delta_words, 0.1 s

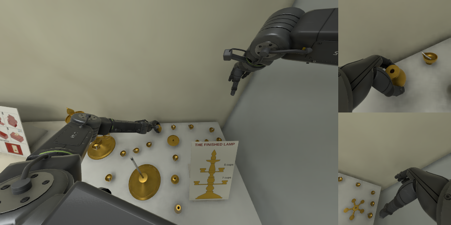R 237 234 369, 0 100 0, 32 0 95, 81, tips 13 -10 103, 18 89 104, 3 90 105, -11 90 102, -24 88 86. L -80 696 502, 41 91 1, 3 0 -100, 36, tips 12 -12 104, 21 -62 105, 5 -59 105, -8 -34 53, -18 -33 47. Base. Camera 1439, 0 72 70, 100 0 0

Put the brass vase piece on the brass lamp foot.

R right 0 tipaway 0 L up 33 near 10 cw 1 close 15t502473494i498515496m500515495r500500498l500500499 B500500500
